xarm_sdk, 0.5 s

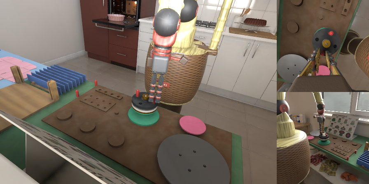R 469 30 132, 1 0 -100, -96 -29 0, 21. Camera 998 178 483, -78 -33 -53, -43 90 7
arm.set_servo_cartesian([469.2, 30.0, 131.7, -179.7, -0.2, -73.2])
arm.set_gripper_position(136)

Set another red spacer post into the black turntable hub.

arm.set_servo_cartesian([451.7, -28.1, 183.2, -179.5, 0.1, -67.7])
